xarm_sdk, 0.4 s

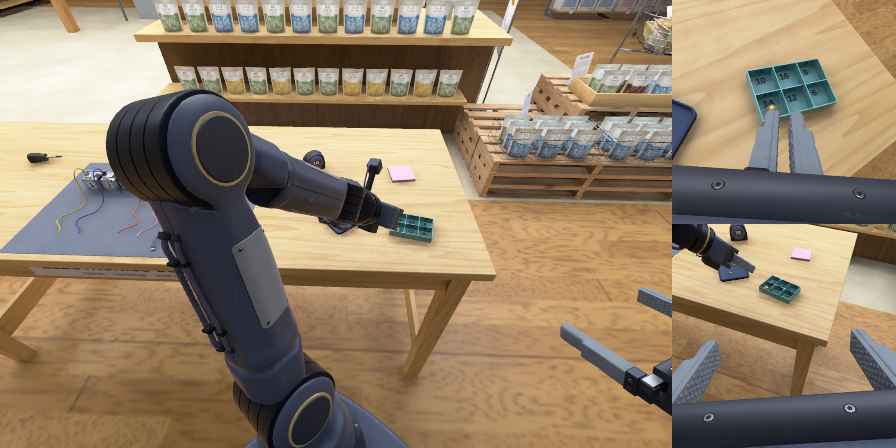R 395 -39 1118, 40 81 -43, 92 -38 12, 110. L 478 354 952, 74 1 -67, 16 -98 16, 8. Camera 27 60 1464, 47 51 -72, 73 -68 0
right.set_servo_cartesian([394.5, -38.8, 1118.3, 164.9, -63.3, 80.8])
right.set_gripper_position(850)
left.set_servo_cartesian([478.3, 354.0, 951.6, 166.9, -46.5, 18.8])
left.set_gripper_position(64)

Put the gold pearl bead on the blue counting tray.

right.set_servo_cartesian([394.3, -38.8, 1118.6, 164.8, -63.4, 80.9])
left.set_servo_cartesian([490.4, 350.1, 943.7, 169.7, -41.3, 21.8])
left.set_gripper_position(70)
